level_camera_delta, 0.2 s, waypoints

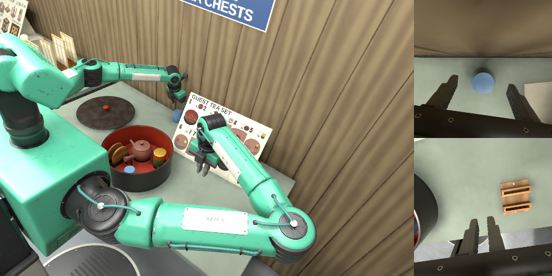R 88 701 621, -1 100 1, 82 1 -58, 15. L -35 830 1192, 19 96 18, 71 -1 -71, 80. Base. Camera 929, 10 66 75, 99 -15 0

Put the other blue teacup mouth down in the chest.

R500500500500500500500 L500500499 B500500500
